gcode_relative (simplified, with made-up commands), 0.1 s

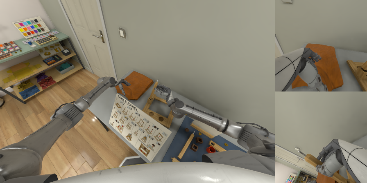R 620 -212 227, 61 79 1, 79 -61 -12, 15, tips 16 34 134, 25 64 135, 7 66 135, -11 64 131. L 727 25 114, -25 -56 -79, -94 34 6, 104, tips 9 10 133, 25 -112 135, 7 -113 135, -11 -113 131. Base. Camera 132 -9 824, 62 -6 -79, -11 -99 0

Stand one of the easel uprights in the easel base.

T1 G91 G1 X0.0 Y0.0 Z0.0 A0.0 B0.0 C0.0 S0.0
T1 M100 (ring) 0.0 -1.1 0.7
